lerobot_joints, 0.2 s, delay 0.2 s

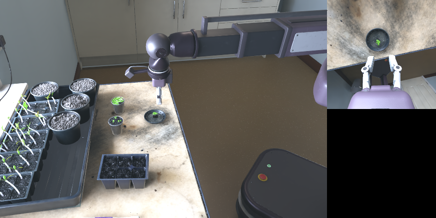R joints -47 110 110 -8 -91 9, 543 492 893, 9 -10 -99, 62 -78 14, 34. Torso joints 587. Camera 91 1075 1407, 47 -64 -61, -80 -60 0
{"j1.pos": -47.1, "j2.pos": 109.7, "j3.pos": 109.7, "j4.pos": -7.7, "j5.pos": -90.9, "j6.pos": 8.5, "grip.pos": 48, "t1.pos": 586.8}

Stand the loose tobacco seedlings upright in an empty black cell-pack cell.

{"j1.pos": -47.2, "j2.pos": 109.8, "j3.pos": 109.8, "j4.pos": -8.1, "j5.pos": -91.0, "j6.pos": 8.6, "grip.pos": 48, "t1.pos": 556.2}
